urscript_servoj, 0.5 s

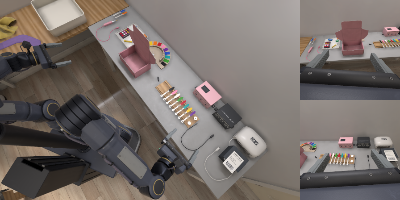R joints 99 -28 -16 127 67 77 67, 153 -493 428, 81 -37 -45, -43 -90 -3, 110. L joints 23 -22 -7 133 60 49 63, 367 236 410, 75 -52 -40, -61 -78 -13, 110. Torso joints 570. Base. Camera 58 -371 1063, 32 12 -94, 35 -94 0
servoj([1.7197, -0.4914, -0.2724, 2.2105, 1.1685, 1.3478, 1.1643]) # right
rq_move(0) # right
servoj([0.3983, -0.3820, -0.1243, 2.3214, 1.0554, 0.8472, 1.0955]) # left
rq_move(0) # left
set_torso([0.570])
set_base([0.000, 0.000, 0.0000])

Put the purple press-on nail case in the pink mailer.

servoj([1.7198, -0.4924, -0.2710, 2.2104, 1.1688, 1.3466, 1.1656]) # right
servoj([0.3981, -0.3812, -0.1234, 2.3198, 1.0546, 0.8477, 1.0970]) # left
set_base([0.068, 0.076, -0.0820])
